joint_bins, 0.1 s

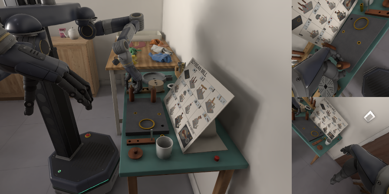R joints 75 89 -42 61 94 -107 -45, 440 -509 1094, 0 0 -100, 82 57 0, 96, tips 15 -12 123, 21 106 124, 4 106 125, -13 107 122, -28 104 102. L joints 25 95 -105 111 67 -72 89, 400 45 840, -28 1 -96, -96 4 28, 33, tips 15 -23 124, 23 -70 125, 6 -71 125, -10 -40 63, -21 -39 57. Torso joints 502. Base. Camera 707 -766 1301, -23 83 -51, 97 26 -1

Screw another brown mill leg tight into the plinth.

128 128 128 128 128 128 128 255 128 128 128 128 128 128 128 128 128 128 128 128 128 128 128 120 126 130 123 135 109 171 87 128 128 128 128 128 128 128 128 128 128 128 129 128 128 128 128 128 128 128
